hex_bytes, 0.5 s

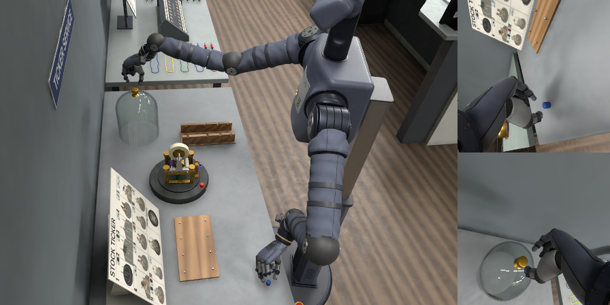R -325 1016 1436, 0 100 0, -97 -1 24, 23, tips 14 20 124, 15 73 126, 7 44 74, -10 40 66, -21 39 60. L 237 1268 694, 16 82 -55, 96 0 28, 15, tips 15 -25 124, 15 -68 126, 6 -43 74, -10 -40 66, -21 -39 60. Base. Camera 1311, 5 70 71, 100 -8 0

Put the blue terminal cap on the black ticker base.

800800800800800800C218008008008008008008008008008008008008008008008BD8189007F08007E8D7E800800800800800800800800800800800800800800800800800800
